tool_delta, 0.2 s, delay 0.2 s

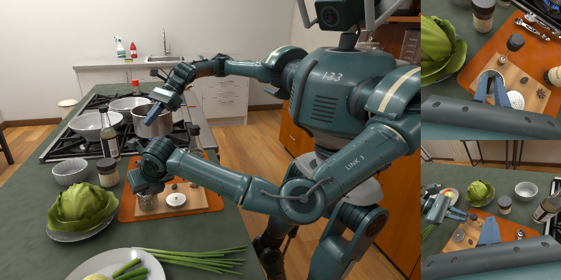R -203 309 772, -56 62 -55, -70 1 71, 0. L -182 444 593, -33 82 47, 82 0 57, 16. Base. Camera 513, 0 44 90, 100 1 0

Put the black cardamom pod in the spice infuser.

R500500500 L517523462495508505500 B500500500
